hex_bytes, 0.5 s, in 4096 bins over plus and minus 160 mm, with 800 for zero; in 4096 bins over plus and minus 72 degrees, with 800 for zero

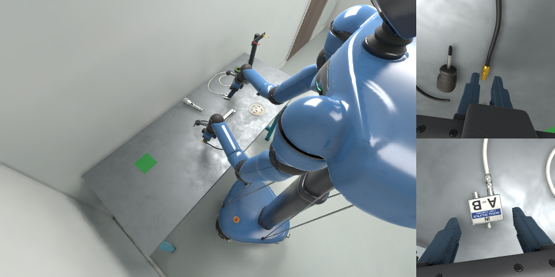R 179 1016 1046, -33 94 8, 24 0 97, 76. L 6 1017 645, -23 97 12, -49 0 -87, 20. Base. Camera 1074, 1 84 54, 100 -2 0

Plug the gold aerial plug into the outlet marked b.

7D88029E58008008003108258139F5800800800C94800800800
